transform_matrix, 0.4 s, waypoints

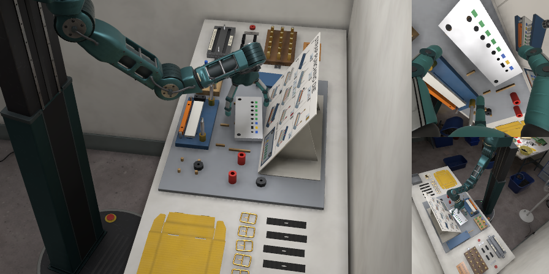R 453 319 105, 0 2 -100, 67 -74 -2, 136, tips 0 -77 152, 66 38 152, -66 38 153. Base. Camera 965 -1134 1358, -30 67 -68, 92 40 -2
matrix: 0.745 0.667 0.000 0.453 0.667 -0.745 0.025 0.319 0.017 -0.018 -1.000 0.105; gripper: 0.136; thumb: 0.000 -0.077 0.152; index: 0.066 0.038 0.152; middle: -0.066 0.038 0.153
base: 0.000 0.000 0.000

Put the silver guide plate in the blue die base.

matrix: 0.645 0.764 0.000 0.448 0.764 -0.645 0.006 0.328 0.005 -0.004 -1.000 0.086; gripper: 0.137; index: 0.066 0.038 0.153
